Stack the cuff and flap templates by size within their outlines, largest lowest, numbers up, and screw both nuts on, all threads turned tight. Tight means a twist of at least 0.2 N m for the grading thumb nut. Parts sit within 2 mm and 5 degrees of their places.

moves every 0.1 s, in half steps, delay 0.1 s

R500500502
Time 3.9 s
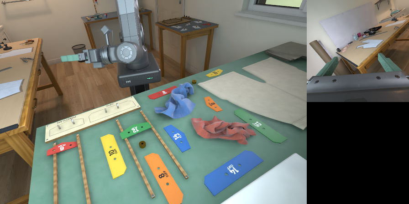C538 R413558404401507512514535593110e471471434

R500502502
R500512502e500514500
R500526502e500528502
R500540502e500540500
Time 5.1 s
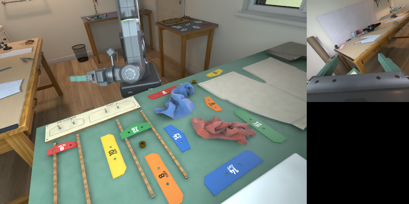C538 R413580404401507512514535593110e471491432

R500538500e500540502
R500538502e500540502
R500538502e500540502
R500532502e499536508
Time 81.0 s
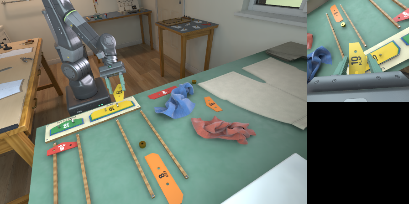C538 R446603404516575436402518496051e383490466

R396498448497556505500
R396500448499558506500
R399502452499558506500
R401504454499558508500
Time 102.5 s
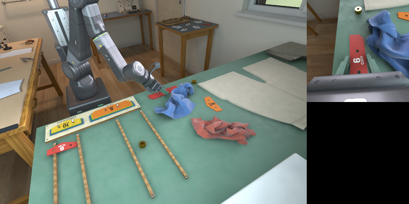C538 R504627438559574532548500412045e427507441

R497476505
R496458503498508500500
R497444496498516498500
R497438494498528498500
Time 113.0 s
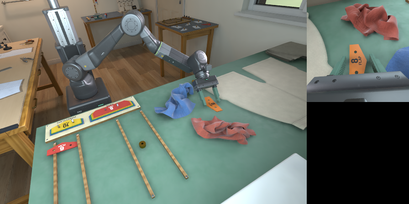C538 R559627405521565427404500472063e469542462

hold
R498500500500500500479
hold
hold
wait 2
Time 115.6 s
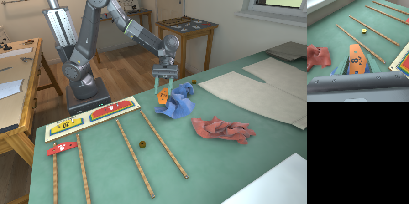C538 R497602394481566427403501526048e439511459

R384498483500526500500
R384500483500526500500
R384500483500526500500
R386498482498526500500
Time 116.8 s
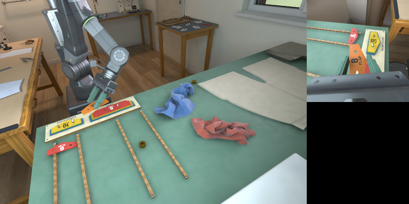C538 R422603383444565449433501574048e409496452

R392512485500524500500
R401518488500522500500
R415526490500520502500
R430530491498518502500
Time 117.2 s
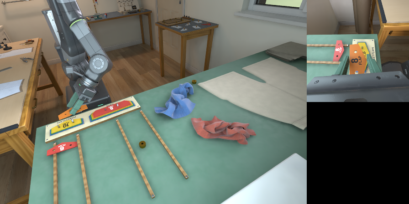C538 R400606380436566460446500584048e402495448

R448534494498514500500
R465534496500508500500
R479528497500504500500
R488520498
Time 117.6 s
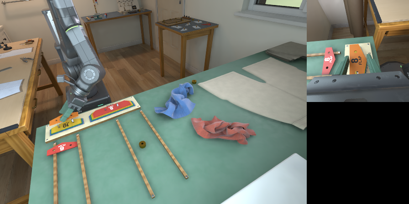C538 R390613379433565465454500589048e404497440

R492510501
hold
R500500500
hold
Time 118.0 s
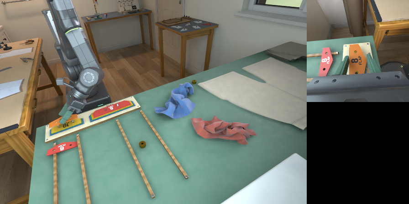C538 R388615379433565465455500589048e405498438

hold
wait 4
R502504500
R502508500500498500500
R502508500
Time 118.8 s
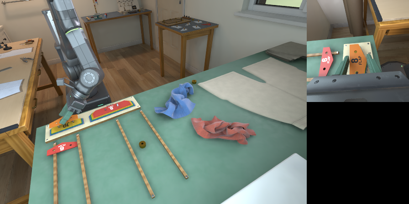C538 R389616378433565465454500589048e405499437

R498508502
R498510502
R498514500
R500518500
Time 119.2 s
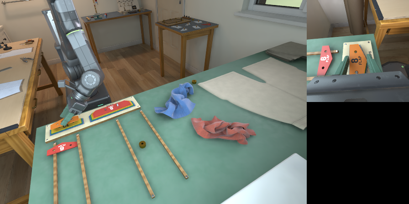C538 R389618378433565465454500589048e407500436

R500522502
R500516502
R498508500
hold
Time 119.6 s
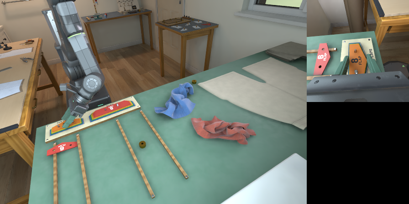C538 R389622378433565465454500589048e409502433

hold
R500500500500500500511
hold
hold
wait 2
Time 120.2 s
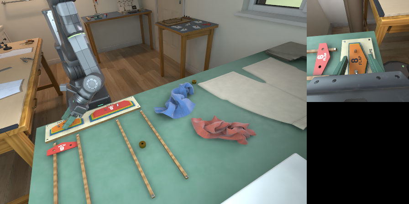C538 R389622378433565465454500589059e409502432

hold
R498498502
hold
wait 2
R500482498
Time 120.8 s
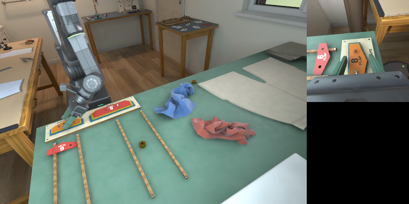C538 R389622378433565465454500589059e409502432

R501464492
R504452475498500502500
R511450454497500507500
R517464430497502507500
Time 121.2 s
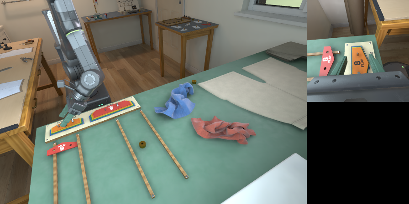C538 R389616376432565464454500589059e406499436

R518484416495502507500
R519504418495500507500
R517516430497498507500
R512522449
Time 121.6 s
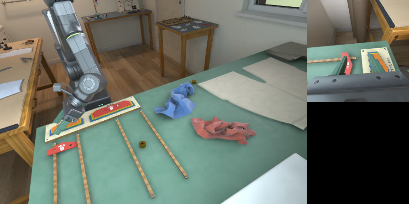C538 R393612359429560464455500589059e409503428

R506526464498500502500
R504522477498500502500
R504516487
R501508496
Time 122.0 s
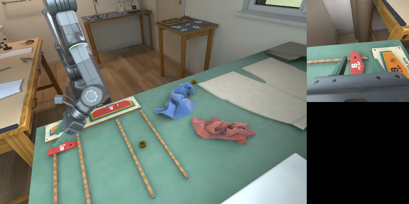C538 R395617350427558463454499589059e413509419

R498502500
hold
hold
R500510502
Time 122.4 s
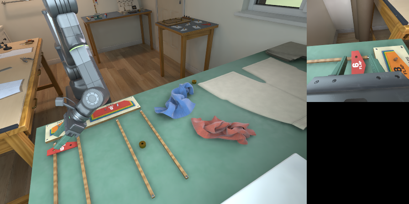C538 R395618350427558463454500589059e414510418

R502524502498500500500
R502528502
R501526504
R501522504
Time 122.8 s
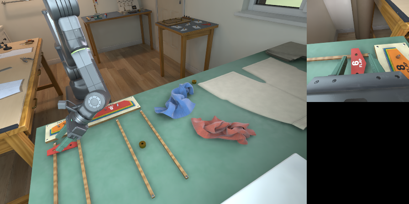C538 R396622350427557462454500589059e416512416

R500514502
R500506500
hold
hold
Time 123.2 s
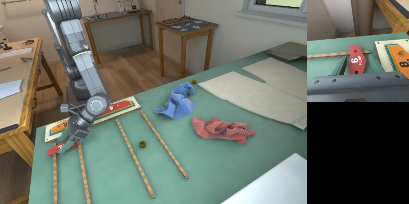C538 R396626350427557462454500589059e417514414

R498498502500500500480
hold
hold
hold
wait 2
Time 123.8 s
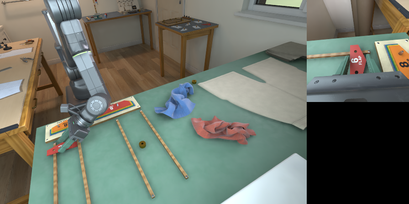C538 R396626350427557463454500589045e417514414

hold
R498500500500500500492
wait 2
R498488500
R496476499
R494466501
R496462501
R498468502
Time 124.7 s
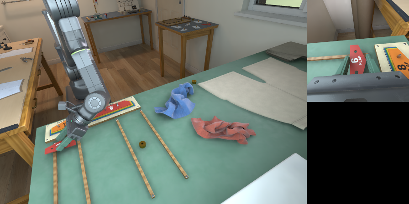C538 R396622350427558462454500589045e415512416

R500478502
R500488500
hold
hold
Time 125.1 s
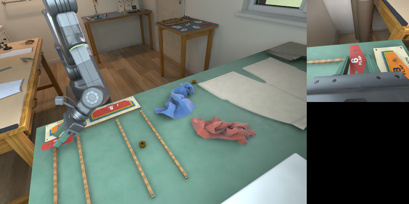C538 R396617350427558463454500589045e413509419

hold
R499484506
R496468513500500498500
R491462534501500496500
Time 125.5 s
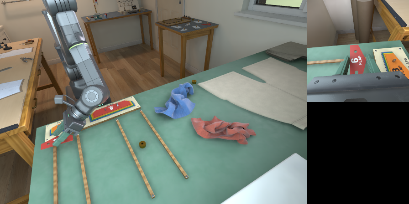C538 R395614350427558462454500589045e413509419

R485466557503500493500
R482478576505500491500
R479494583505500491500
R480506576505500493500
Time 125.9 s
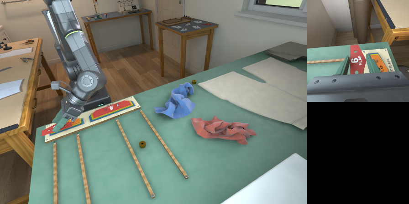C538 R392609363431562463454501589045e406501431

R483516568505502493500
R486522553503502495500
R490524538501500496500
R494522523502500498500
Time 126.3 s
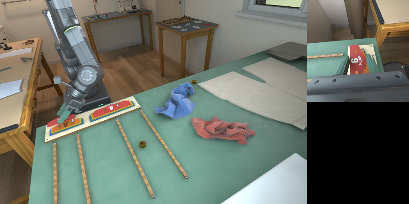C538 R389613376433566465454500589045e403498439

R496516513
R499510506
hold
hold
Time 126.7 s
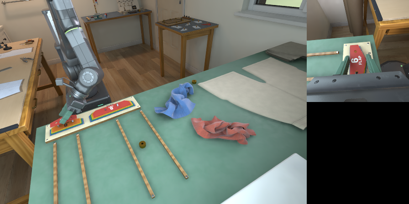C538 R389616379434566466454500589045e404498438

hold
R500502500
R500506500498498500500
R500508500
R500508500
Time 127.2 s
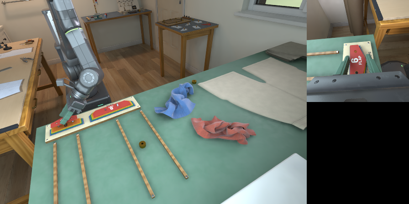C538 R389617379434566465454501589045e405498437

R500512500
R500514500
R500514500
R498514502
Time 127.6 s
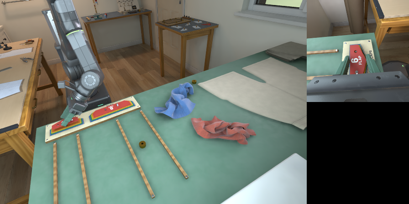C538 R389619378434566465453501589045e407500435

R498512500
R500508500
R500502500500500500500
hold
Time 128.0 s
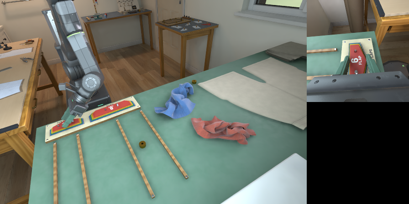C538 R389621378434566465453501589045e408501433

hold
R500500500500500500511
hold
hold
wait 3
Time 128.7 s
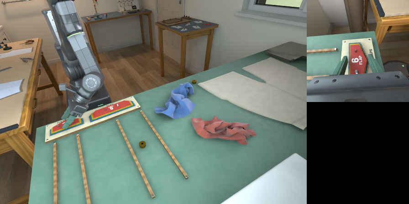C538 R389621378433566465454500589056e408501433

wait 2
R502482502
R508464499502500498500
R529454491505500491500
R552456483507500483488
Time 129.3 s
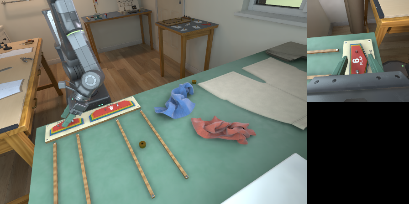C538 R390618378434567465453500589056e406499436

R577466475511500478500
R594478468512500476500
R604488465514500475500
R606494464514500473500
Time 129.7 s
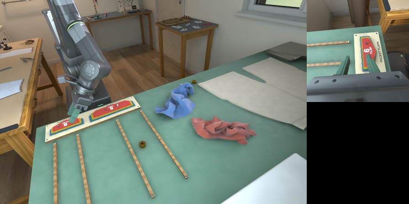C538 R405610373445578470454501589044e404497441

R608500464514500473500
R606502464514500473500
R606502464514500473500
R606502464514500473500
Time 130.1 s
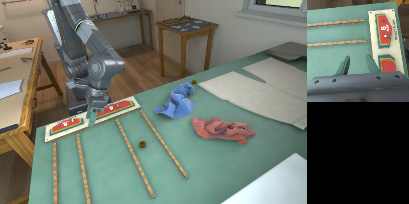C538 R429610365461590480454500589044e410501436

R606502466514500473500
R606504466514500471500
R602506467512502474500
R594510468512502476500
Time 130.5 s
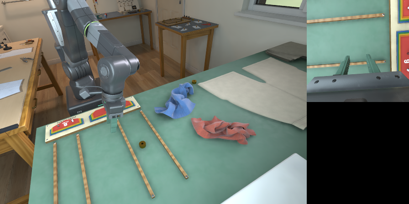C538 R452611358480597490454500589044e419507429

R583514474511500478500
R569518478509500480500
R552520483506500485500
R538522486504500489500
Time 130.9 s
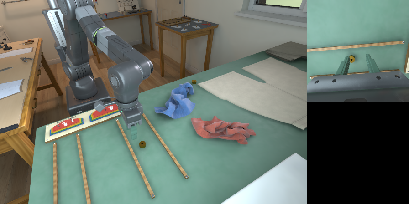C538 R471614352495600498454500589044e426515421

R525520492
R513516496
R506506499
hold
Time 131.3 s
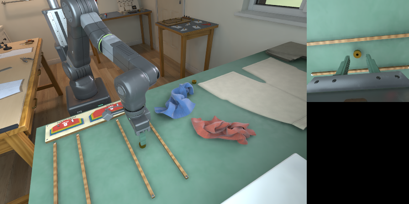C538 R477619349500600500454500589044e430519418

hold
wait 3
R496498503
hold
hold
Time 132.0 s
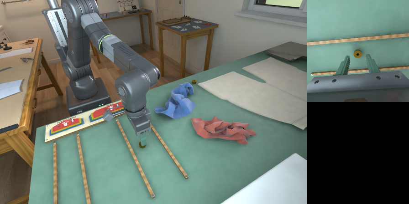C538 R478619349500600500454500589044e430519417

R498498500
hold
R498500500
R498514500500496500500
R500530502500492500500
R500538502500490500500
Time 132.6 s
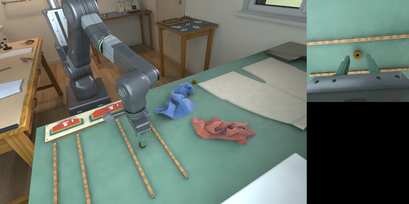C538 R477621349500600500453500588044e430520417

R500536502500490500500
R500530500
R500520502498498500500
R498508502
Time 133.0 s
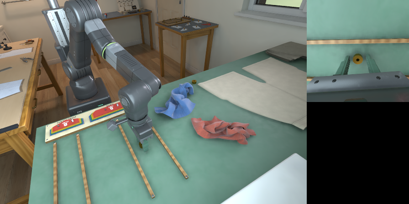C538 R478629349500600500448500585044e433523415

hold
R498500500
R498500500500500500473
hold
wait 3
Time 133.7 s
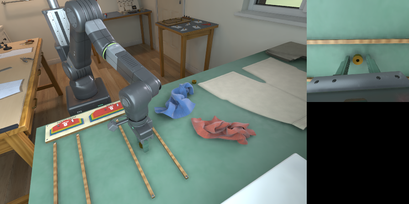C538 R478629349499600499448500585044e433523415

hold
hold
hold
R496482503
R495462505
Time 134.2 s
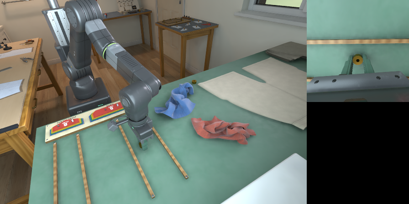C538 R478629349499600499448500585025e433523415

R488440516
R479430532500502500500
R465434558502504500500
R452450579502504500500
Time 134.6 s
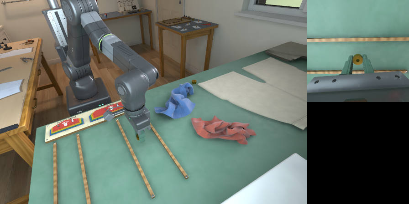C538 R476618353500600499448500586025e428516420

R444468592
R443482597500504500500
R441492597
R441498597500504500500
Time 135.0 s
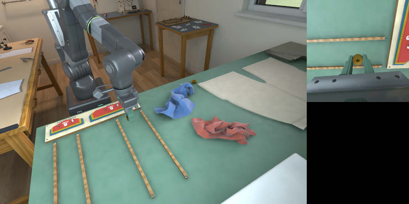C538 R465611371500600499451501587025e417504434

R442502593502504500500
R446506588
R452510579502502502500
R460514567500504502500
